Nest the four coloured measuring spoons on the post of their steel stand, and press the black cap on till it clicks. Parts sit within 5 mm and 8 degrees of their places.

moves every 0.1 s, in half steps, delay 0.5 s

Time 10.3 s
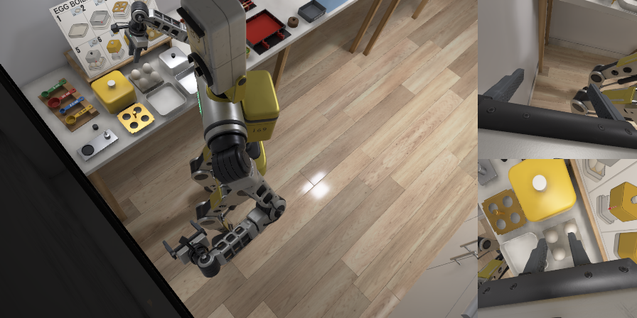C562 R412785509475595483444500583037e493769522 L475818335445557561575500566110e555782352

R501500501 B513500533
B509500523
L498498501 B505500513
R503498503
hold
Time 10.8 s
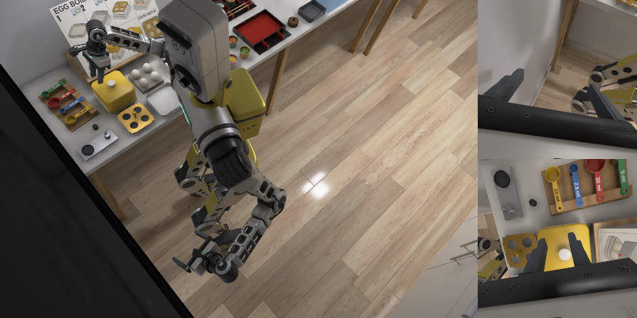C562 R381785477480595478427500568037e452769507 L482818323433557547557500582110e556782360

R501500502
hold
hold
hold
E488507
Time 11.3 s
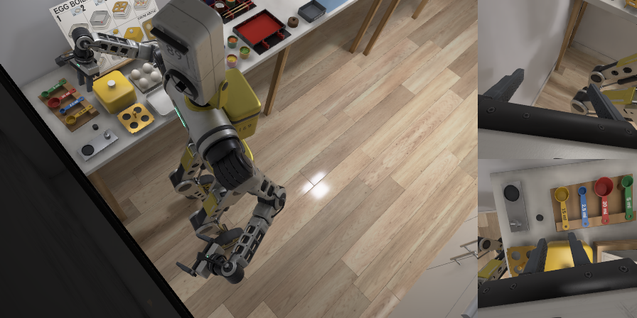C562 R376785471481595477423500564037e445769504 L484818321431557544553500585110e556782361

E464520
E431538
E399556
E373570
E356580
E351583
E358579
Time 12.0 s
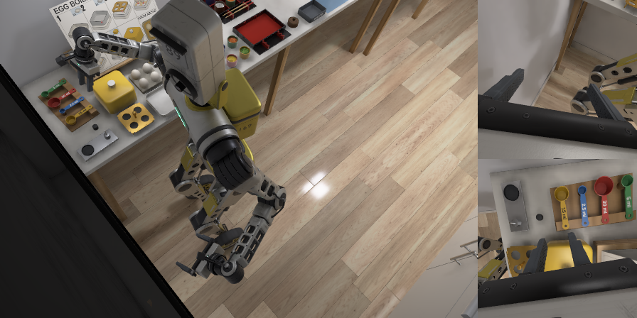C562 R376785471481595477424500564037e445769504 L484818321431557544553500585110e556782361

E376568
E404552
E440533
hold
hold
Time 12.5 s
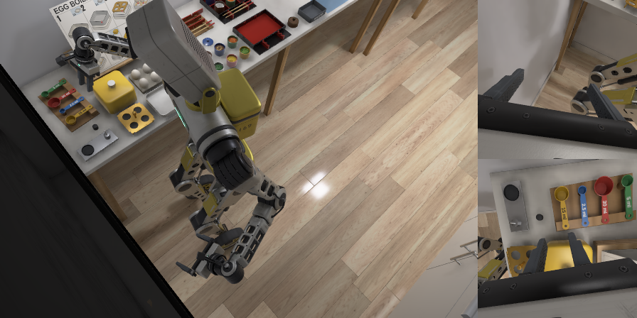C562 R376785471481595477424500564037e445769504 L484818321431557544553500585110e556782361

hold
hold
hold
hold
hold
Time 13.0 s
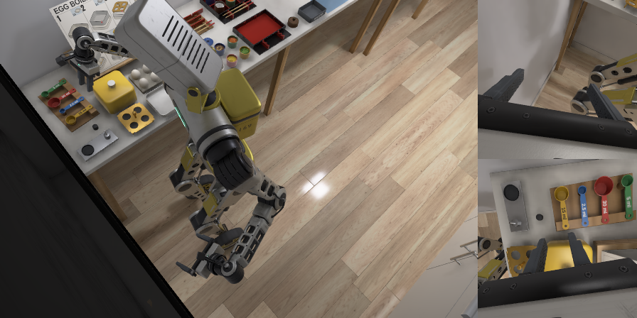C562 R376785471481595477424500564037e445769504 L484818321431557544553500585110e556782361

B500500508
B500500524
R499500498 B500500542
L502500499 B500500553
R500500498 B500500554
B500500547
B500500532
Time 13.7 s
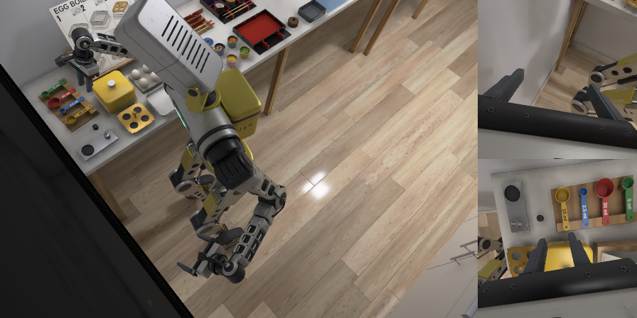C562 R374785467482595476422500562037e443769502 L486818321429557541551500586110e557782362

hold
R500500504 L498500500
hold
hold
hold
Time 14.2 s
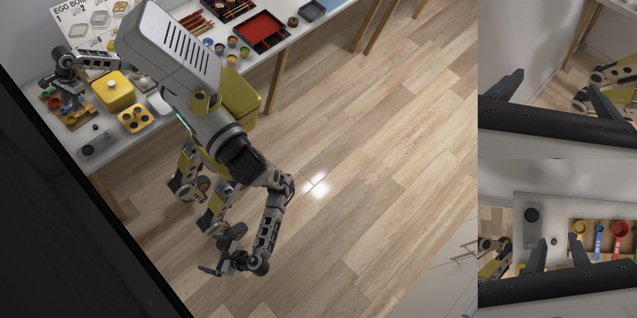C562 R367785445486595474412500548037e429769492 L502818319423557529536500593110e564782371

R493508513500502500500e503490514
R483518528500506500500e509478527
R468528547500508500500e510468537
R458538562500512500500e509476527
R451546573500514500500
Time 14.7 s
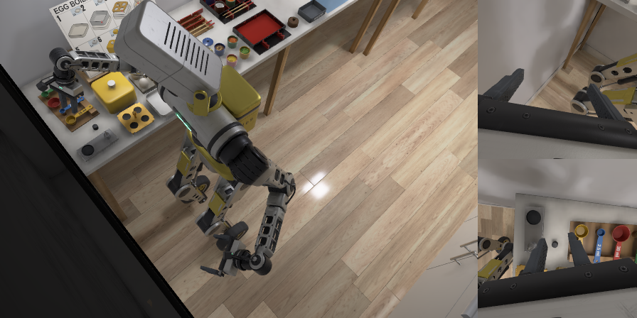C562 R366785444486595473412500547037e427769490 L502818319423557529535500594110e565782373

R447550579500516502500
R446550582500516502500
R446550582500516502500
R447548577500514502500
R453544571502512500500
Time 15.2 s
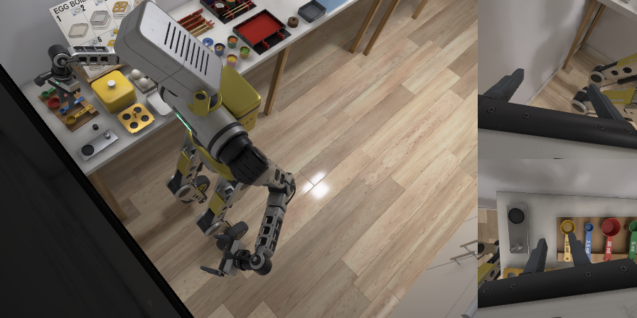C562 R359793455485595475416501554037e429764496 L502818319423557529535500594110e565782373

R465532554502510500500
R475520535500508502500e485500489
R488510517
hold
R500500500502500500500
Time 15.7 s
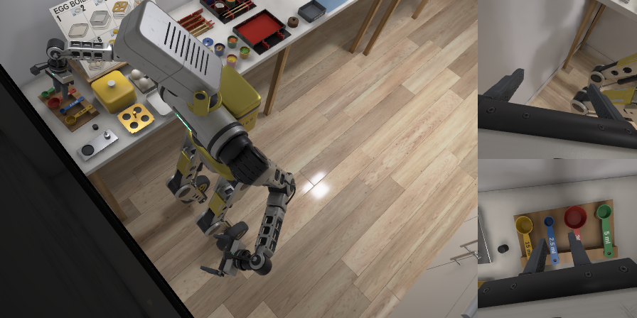C562 R344806477481595477424501565037e427762497 L502818319423557529535500594110e565782373

hold
R500502498
R500512498
R498522498500502500500
R498532500
